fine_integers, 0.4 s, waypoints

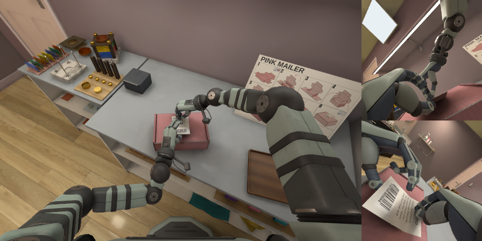R 582 3 92, -2 23 -97, 29 93 22, 0, tips 13 39 102, 18 47 106, 3 39 103, -11 42 102. L 510 3 118, 78 -41 -47, -56 -15 -81, 36, tips 12 -11 103, 20 -59 105, 5 -60 106, -8 -34 55. Base. Head 0 54. Camera 126 1 709, 58 0 -81, 0 -100 0
58167,309,9151,-4485,-30313,-3545,0,1309,3859,10245,1795,4696,10593,298,3907,10298,-1080,4233,10238,50991,347,11765,-16467,17880,-13764,3557,1164,-1145,10330,1999,-5943,10503,490,-5981,10561,-829,-3386,5525,0,0,0,-1,9491

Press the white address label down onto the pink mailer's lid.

58106,64,8614,-4543,-30243,-3445,52,1298,3963,10182,1757,4533,10474,265,4034,10443,-1084,4243,10245,50989,273,11721,-16479,17900,-13745,3022,1410,-1749,10484,1998,-5915,10556,494,-6002,10567,-834,-3424,5496,10,16,-3,-8,9490
